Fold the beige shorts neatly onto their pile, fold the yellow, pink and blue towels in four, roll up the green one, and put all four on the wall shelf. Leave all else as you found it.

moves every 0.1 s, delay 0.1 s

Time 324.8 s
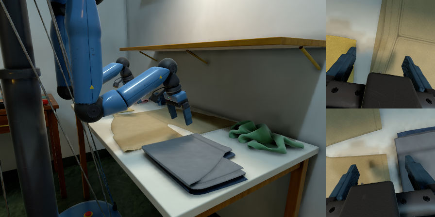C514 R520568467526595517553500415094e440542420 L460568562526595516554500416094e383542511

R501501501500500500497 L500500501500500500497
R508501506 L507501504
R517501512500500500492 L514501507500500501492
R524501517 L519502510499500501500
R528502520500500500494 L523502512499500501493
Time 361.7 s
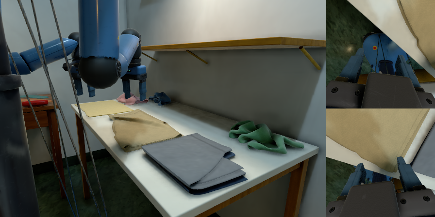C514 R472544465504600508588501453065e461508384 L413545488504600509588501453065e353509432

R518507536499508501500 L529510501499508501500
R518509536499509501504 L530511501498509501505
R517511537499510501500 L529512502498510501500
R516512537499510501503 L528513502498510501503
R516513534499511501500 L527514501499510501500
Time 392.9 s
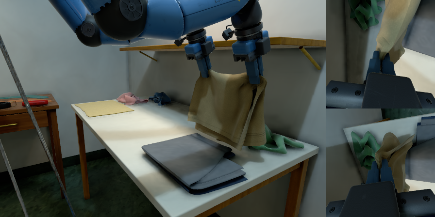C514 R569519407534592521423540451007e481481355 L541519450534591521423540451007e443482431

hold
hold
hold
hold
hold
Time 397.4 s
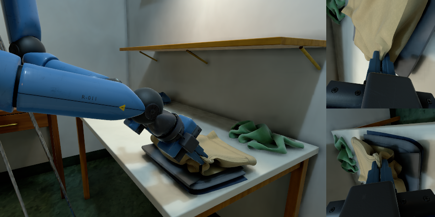C514 R525567380560570538441571463007e425496322 L498567423560570538441571462007e393497427

R493510496 L494510496501500499500
R494510496501500499500 L494510496501500498500
R494509497501500499500 L494509497
R495508497 L495508497
R495509497500500499500 L495508497501500499500
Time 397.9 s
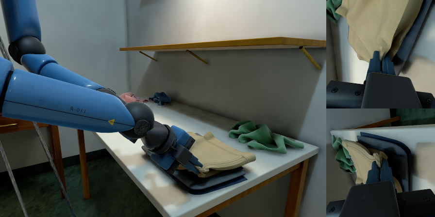C514 R522572378562568539442573464007e423496321 L494573421562568539442573463007e393497427

R496509497501500499500 L496508497
R496508498501500499500 L496507498
R497507498 L496507498500500500500
R498505499 L497506500
hold
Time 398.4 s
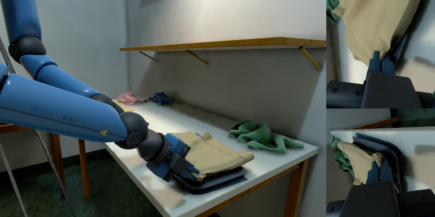C514 R520576376563566540444575465007e422496321 L493575419563566540444575464007e393497426

L498504502
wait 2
R502500501500500500505 L500502504
R503499503500500500509 L502501505500499501508
R504498503 L502500504
R504496503499500501508 L502499503500500501516
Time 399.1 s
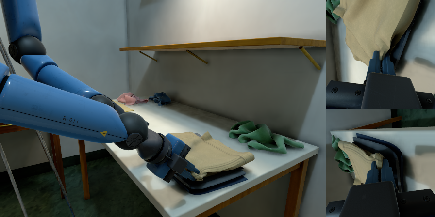C514 R520576377563566540444575465016e422496321 L493575419563566540444575464007e394497426

R503496502 L501498503
R502497501500500500508 L500498502500500501512
R501497501 L500498502
R501496501 L499499502500500501503
R500497500 L499498501
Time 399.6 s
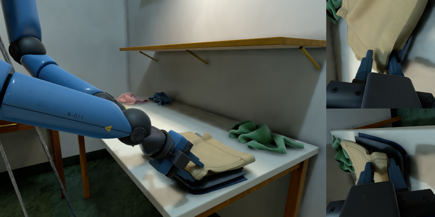C514 R522574378563567540443574464032e423496322 L494574420563567539444574464031e393497427

R499497499 L499498500
R497497498 L498497498
R496496497500500500503 L496496497
R494495496 L494495496
R492494495 L493494495
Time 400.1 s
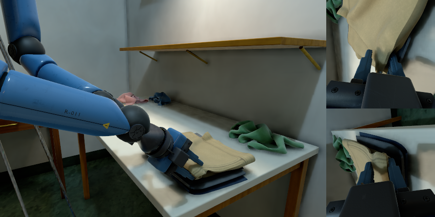C514 R521573377563567540443574464032e421495321 L493573420563567539443574464034e392497427

R491493495 L492493495
R491492494 L491492494
R491491495 L491491494
R491491495 L492490495500499500503
R493491496 L493490496
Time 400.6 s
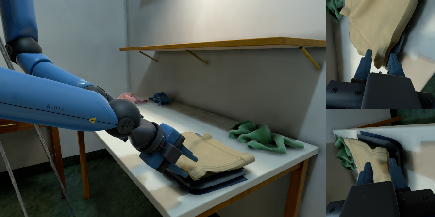C514 R516568374563567540443574464035e415494318 L488568417563567539443574464034e388497429

R495490496498498500505 L495490497499498500506
R496489498495494501500 L496490498495495501500
R496490499491491502508 L496490499491491502509
R496489500490490502500 L496489500490490502500
R496488501489490502509 L496488501490490502503
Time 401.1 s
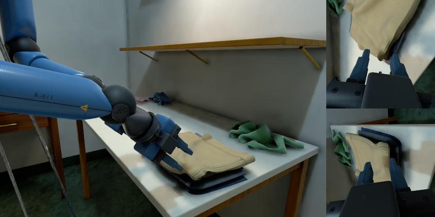C514 R513563372559571539445570455037e411493316 L485563415558571539445570454043e386497431

R495487501489490502500 L495487501490489503500
R495485502490489502504 L495486501490489503504
R494484502490489503500 L495484502490489502500
R495483503490490503503 L494484503490489502503
R495482504489490502500 L494483503490490502500
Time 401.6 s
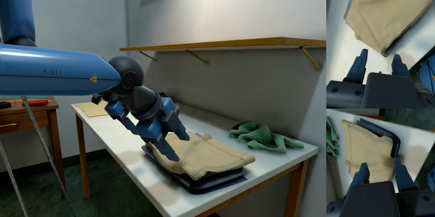C514 R510555373548581535454557432050e412493316 L483555416547581535454557432050e384497431

R495482504489489502503 L495482504490490502503
R494481504490489502500 L495481504490489502500
R494480504490490503504 L495480504490489502504
R495479505489490503500 L495480504490490502500
R496480505490490502500 L495481504490491502500
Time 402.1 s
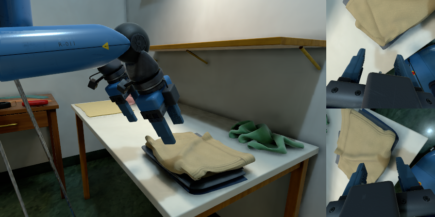C514 R507545375538589526468540414060e417494316 L480545418538588527468540414060e383497431

R497488503494494501500 L497488503494494502500
R499496501 L499496501
hold
hold
hold
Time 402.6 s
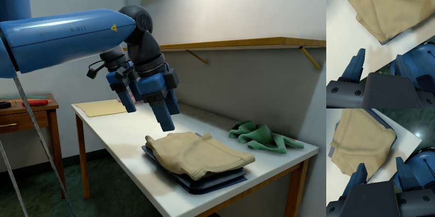C514 R506539376534592521475530408060e421495317 L478540419533592522475531408060e383497430

hold
L501500500
hold
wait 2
R500501500 L500502500
R500507500e500508501 L500508500e500508500
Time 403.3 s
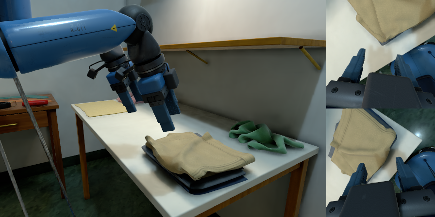C514 R506539376534591521475531408060e421495317 L479540419533592522475531408060e383497430

R500516500e500517501 L500516500e500517500
R500522500e500521500 L500522500e499521500
R500525500e500520500 L500524500e499520500
R500523500e500520500 L500523500e499520500
R499521500e500521500 L500521500e500521500
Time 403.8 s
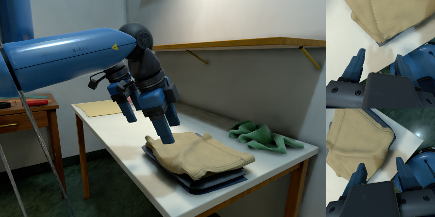C514 R506549376534591521475531408060e421503317 L479549419533592522475531408060e383505430

R500520500e500521500 L500521500e500521500
R500520499e500521501 L500520500e500521500
R500516500e500521501 L500516500e500521500
R500510500e501516501 L500509500e500516500
R500503500
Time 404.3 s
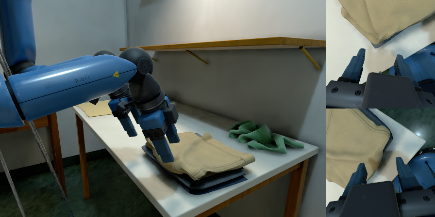C514 R506560376534592521475531408060e421515317 L479561419533592522475531408060e383516430

hold
hold
hold
hold
L508500500499498500496
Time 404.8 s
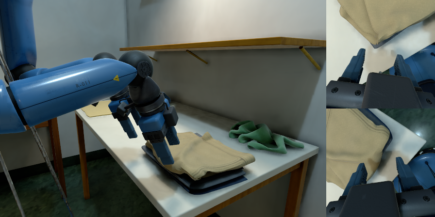C514 R505561376534591521475531408060e421516317 L479561419533592522475531408060e383518430

L515499500498497500493
L519499500497496500500
L521499500497496499489
L522499501497496499500
L522499500497496500495
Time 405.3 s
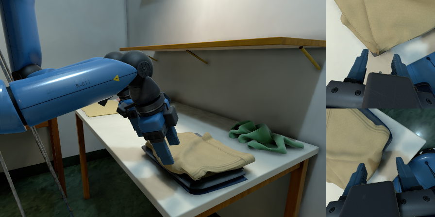C514 R506561376534591521475531408060e421516317 L485561419532592521480528406048e391518427

L523498500497495500500
L524498501497495499494
L525499501497495499500
L526499501496494499494
L526499501496494499500
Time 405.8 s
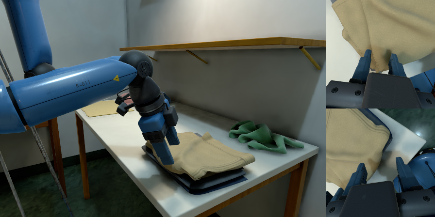C514 R506561376534591521475531408060e421516317 L500560419532593518489522403037e404518425

L526499501496494499494
L526499502495494499500
L526499503495494499494
L525499503496494500500
L525499503496493500493
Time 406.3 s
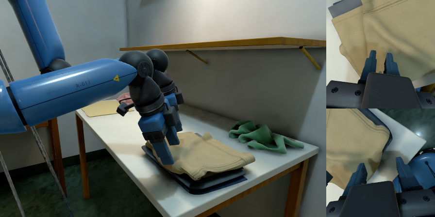C514 R506561376534591521475531408060e421516317 L514560420531594514501514401019e417515423

L525499504495493499500
L524499504495493499495
L523499505495493499500
L522499506496494499495
L520500507496493499500
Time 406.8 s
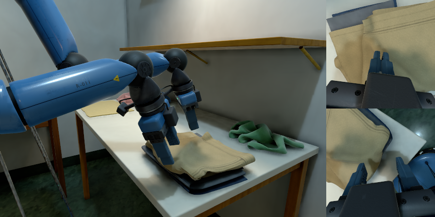C514 R506561376534591521475531408060e421516317 L528560422530595509514505401005e431510424

L520502507496493499500
L520509508496493499500
L520517509497492499500
L518523508497492499500
L516525507498493499500
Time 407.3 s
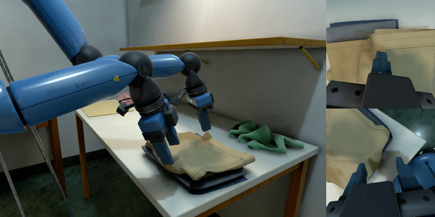C514 R506561376534591521475531408060e421516317 L539564426530595507528498404000e442504425

L510519506498494499500
L504511505499495499500
L498506507
L495503510
L492502512
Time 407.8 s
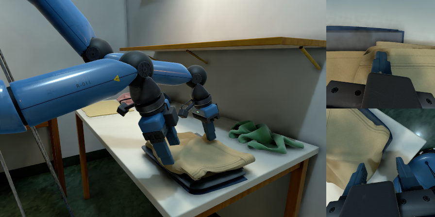C514 R506561376534591521475531408060e421516317 L544573430530595507537495407000e448499426

L492501514
L492501514
L493500512
L493501509
L495500507
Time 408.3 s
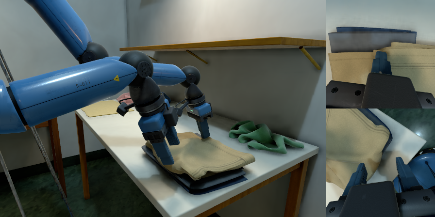C514 R506561376534591521475531408060e421516317 L540574437531595507537495407000e443503429

L496499506
L496500505
L497501504
L498500504
hold
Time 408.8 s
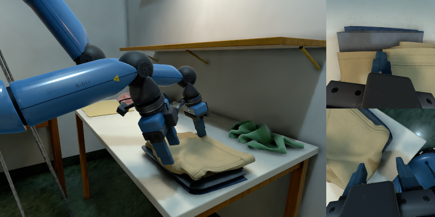C514 R506561376534591521475531408060e421516317 L537574440530595507537495407000e441504430

hold
hold
L499494501499499500510
L498488501499499501507
L497485501
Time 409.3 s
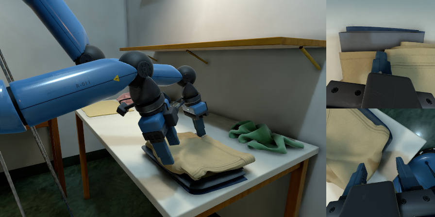C514 R506561376534591521475531408060e421516317 L537573441530595507538494408000e440504431

L497485500499499501509
L496486500499498502500
L496487500499499502507
L496490500499499501500
L494494499500498502503
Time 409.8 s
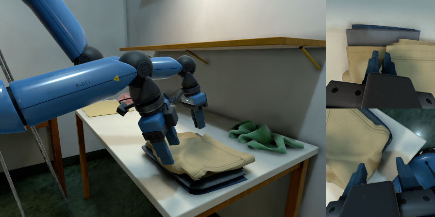C514 R506561376534591521475531408060e421516317 L535565441528596506540494408011e439505431

L491497497500497503500
L489499495500497503503
L485500494499497503500
L482500492499497503504
L479500489500497503500
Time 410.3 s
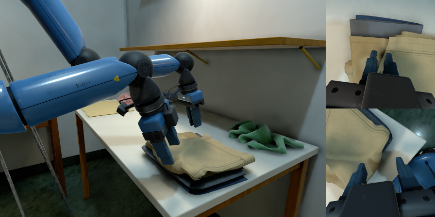C514 R506561376534591521475531408060e421516317 L530564439523597506544495411017e436507430

L477499487500497503503
L475500486500497504500
L474500486500497504504
L475500486499497504500
L476500487499496504500
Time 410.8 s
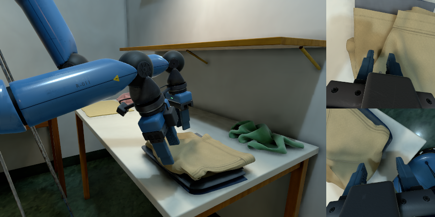C514 R506561376534591521475531408060e421516317 L517563432517598507550498413028e427511427

L479502489499497503500
L482504490499498503500
L484509491
L486514492499500502503
L487516492
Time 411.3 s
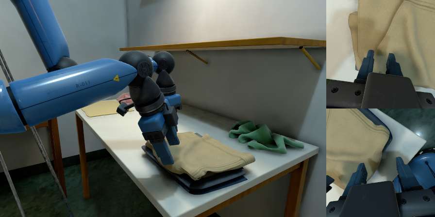C514 R506561376534591521475531408060e421516317 L506566426511599506554499416028e419514426

L487516493499500501500
L487512493
L488507493500500501500
L488505493
L489504493500500500497
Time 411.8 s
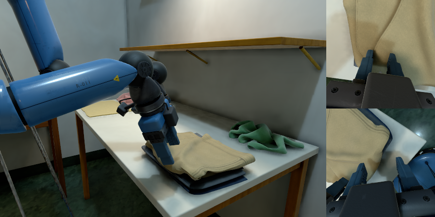C514 R506561376534591521475531408060e421516317 L499573422509599505554500416031e414516425

L489503494
L490502494500500500509
L491502495
L492502496
L494501496
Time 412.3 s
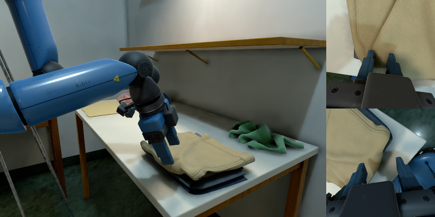C514 R506561376534591521475531408060e421516317 L493574419509599506554500416028e408517425

L494501497
L495501497
L496501498
L497501498
L497501498
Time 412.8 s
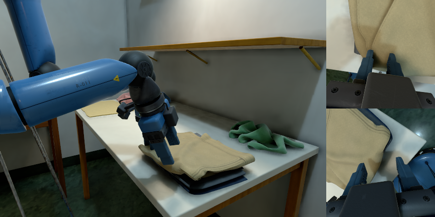C514 R506561376534591521475531408060e421516317 L490575418509599506554500416030e406517425

L498500499
hold
hold
R497496500499496501500 L497494499500500500503
R495493501497492501500 L494487498500500500508
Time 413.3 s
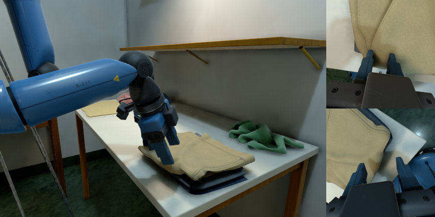C514 R505561376534592521476530408060e421516317 L489575417509599506554500416030e405517425

R494491501495489501500 L492482499
R492490501494487502500 L490480500500501500513
R491488501494486502500 L488478501500503500500
R491488502494485502500 L485477502500505500506
R491487502493484502500 L481476506501506499500
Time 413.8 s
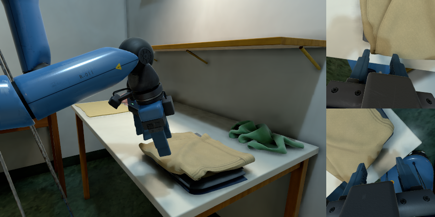C514 R501555377527594519497521402060e423517319 L484564417509599505551500414048e401518426

R490487501493484502500 L477476511501508498505
R490487501493484502500 L473476515501508498500
R491488501493484502500 L471477518501508498504
R492488501494486502500 L471479520501508498500
R493489501495487502500 L471481520501507499500
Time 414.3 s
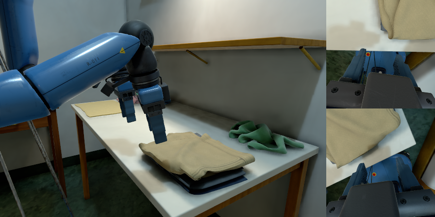C514 R496548377518597514527509404060e427517321 L470551424514599505538499407057e387518427

R493491500495488502500 L473484519501506499500
R494493500496491501500 L478487517501505499500
R497495500497495500500 L487493510
L496498503501501500503
L500500500
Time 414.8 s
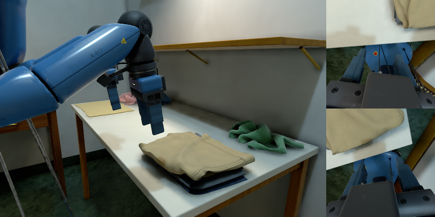C514 R493544378515598509542502409060e430518323 L459545433517598505530499405057e375517426

hold
hold
hold
hold
hold
B501502501
